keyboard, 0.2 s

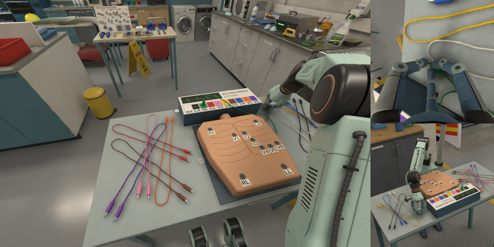R 443 461 587, 3 91 42, -6 42 -90, 11, tips 0 -18 146, 7 3 144, -14 5 146. Base. Head -13 46. Camera 484, 0 72 70, 100 0 0

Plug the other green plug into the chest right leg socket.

> d5 f2 q6 x11
